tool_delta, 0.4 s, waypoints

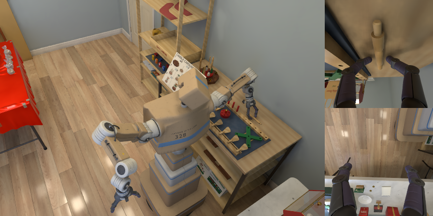R -164 1191 478, 0 100 0, 86 0 52, 126, tips 0 -74 146, 0 74 147. L 764 1401 1268, 30 83 -47, 85 0 53, 33, tips 0 25 146, 0 -24 146. Base. Camera 1417, 1 72 70, 100 -2 0

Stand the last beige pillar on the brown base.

R500500500500500500500i500500500 L494501495500528500499t500499501i500500500
